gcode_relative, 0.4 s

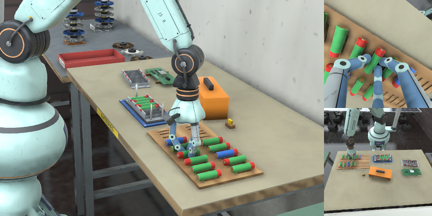R 342 -324 25, 0 -7 -100, -1 100 -7, 17, tips 0 -25 147, 8 6 148, -12 7 147. Base. Camera -205 -1324 629, 39 83 -39, 91 -42 2

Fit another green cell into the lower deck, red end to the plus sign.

G91 G1 X-0.4 Y0.5 Z12.1 A0.0 B0.0 C0.0 S0.0
M100 (thumb) 0.0 10.0 -4.0
M100 (index) -10.1 -6.3 -7.5
M100 (middle) 12.0 -6.7 -7.2
